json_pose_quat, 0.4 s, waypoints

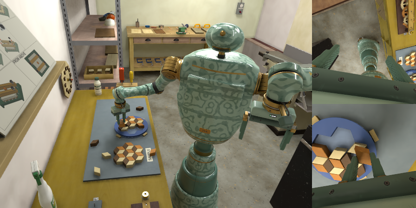R 110 -536 104, 1 0 -100, 83 -56 1, 29. L 481 200 502, 0 0 -100, 0 -100 0, 110. Base. Camera 1087 69 935, -80 -30 -52, -37 93 4
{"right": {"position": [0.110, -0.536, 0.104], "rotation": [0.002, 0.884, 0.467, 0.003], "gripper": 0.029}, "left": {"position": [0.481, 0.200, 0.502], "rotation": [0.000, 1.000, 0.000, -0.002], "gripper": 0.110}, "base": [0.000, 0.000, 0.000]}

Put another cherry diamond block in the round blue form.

{"right": {"position": [0.071, -0.533, 0.091], "rotation": [0.002, 0.866, 0.500, -0.001], "gripper": 0.021}}
